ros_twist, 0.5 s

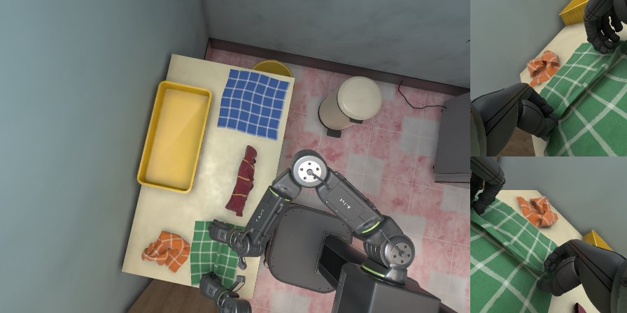R 526 -78 17, 0 1 -100, 100 9 0, 24, tips 13 21 105, 17 59 105, 3 57 105, -11 56 102, -23 58 92. L 515 82 12, 1 0 -100, -100 2 -1, 0, tips 13 -29 104, 17 -39 104, 6 -39 104, -11 -38 102, -24 -40 92. Base. Camera 525 -288 995, 2 -7 -100, -97 -26 0

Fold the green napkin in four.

right_twist: {linear: {x: 0.003, y: 0.000, z: -0.001}, angular: {x: 0.00, y: 0.02, z: 0.00}}
right_gripper: {position: 0.022}
right_thumb: {thumb_x: 0.000, thumb_y: 0.003, thumb_z: 0.001}
right_index: {index_x: 0.000, index_y: 0.000, index_z: 0.000}
right_middle: {middle_x: 0.000, middle_y: 0.000, middle_z: 0.000}
right_ring: {ring_x: 0.000, ring_y: 0.000, ring_z: 0.000}
right_little: {little_x: 0.000, little_y: 0.000, little_z: 0.000}
left_twist: {linear: {x: 0.000, y: 0.000, z: 0.000}, angular: {x: 0.00, y: 0.00, z: 0.00}}
left_gripper: {position: 0.000}
left_thumb: {thumb_x: 0.000, thumb_y: 0.000, thumb_z: 0.000}
left_index: {index_x: 0.000, index_y: 0.000, index_z: 0.000}
left_middle: {middle_x: 0.000, middle_y: 0.000, middle_z: 0.000}
left_ring: {ring_x: 0.000, ring_y: 0.000, ring_z: 0.000}
left_little: {little_x: 0.000, little_y: 0.000, little_z: 0.000}
cmd_vel: {linear: {x: 0.000, y: 0.000}, angular: {z: 0.000}}
